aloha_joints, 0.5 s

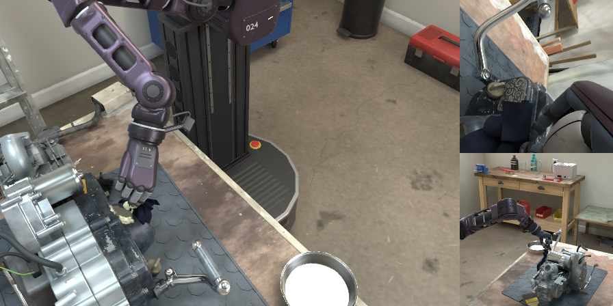R joints 5 121 -31 119 -127 56 -113, 354 -521 204, -22 -40 -89, 87 -50 1, 0, tips 12 31 104, 14 44 104, 5 36 57, -8 35 51, -18 33 46. Torso joints 572. Camera 843 -685 851, -53 42 -74, 63 77 -1
[0.086, 2.105, -0.539, 2.080, -2.213, 0.976, -1.967, 0.00, 0.012, 0.031, 0.104, 0.014, 0.044, 0.104, 0.005, 0.036, 0.057, -0.008, 0.035, 0.051, -0.018, 0.033, 0.046, 0.572]

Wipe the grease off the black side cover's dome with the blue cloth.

[-0.021, 2.154, -0.284, 2.110, -2.068, 1.101, -1.974, 0.00, 0.013, 0.033, 0.103, 0.014, 0.043, 0.104, 0.005, 0.036, 0.057, -0.008, 0.035, 0.050, -0.017, 0.033, 0.046, 0.572]
